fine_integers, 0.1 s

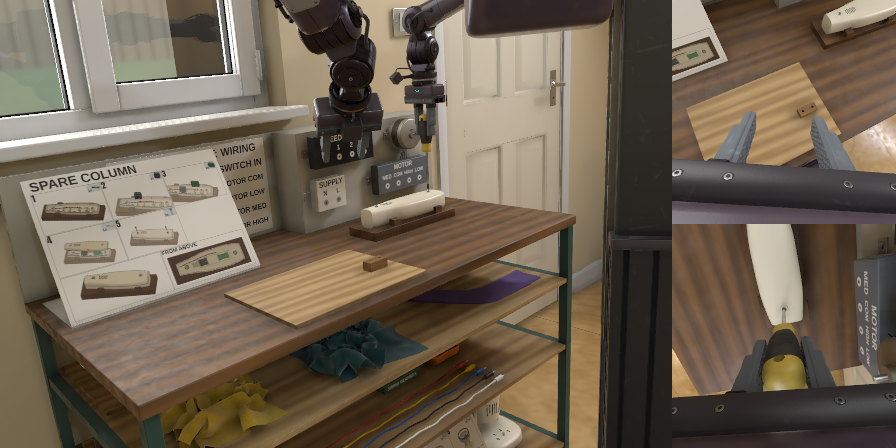R 345 -652 990, 1 1 -100, 79 -61 0, 33. L 379 -80 1027, 34 -57 -75, -86 -50 0, 55. Base. Camera 17 939 1182, 34 -90 -26, -94 -33 -8
34528,-65240,99031,-28118,-13877,-187,3265,37898,-8018,102703,22972,-13238,8710,5456,0,0,0

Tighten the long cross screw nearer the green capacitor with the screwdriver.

34565,-65200,99007,-26706,-16378,-170,51,37903,-8002,102697,22971,-13237,8709,5456,-14,-16,-1
